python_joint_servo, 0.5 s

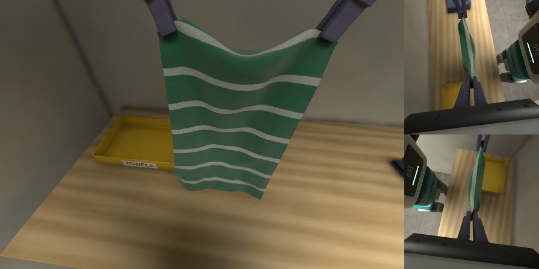R joints 131 35 -89 74 -48 107 -37, 432 -147 1319, 0 33 -94, 100 0 0, 8. L joints 125 27 -79 71 -53 107 -30, 434 88 1322, 0 -34 -94, -100 1 0, 10. Torso joints 398. Base. Head 6 45. Camera 151 8 1370, 71 7 -70, 10 -100 0
right.servo_j([2.284, 0.616, -1.546, 1.290, -0.839, 1.868, -0.645])
right.gripper.move(0.008)
left.servo_j([2.186, 0.475, -1.375, 1.246, -0.926, 1.873, -0.524])
left.gripper.move(0.010)
torso.move(0.398)
base.move(0.000, 0.000, 0.000)
head.move(0.098, 0.781)

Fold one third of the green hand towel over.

right.servo_j([2.284, 0.616, -1.546, 1.290, -0.839, 1.867, -0.644])
left.gripper.move(0.005)
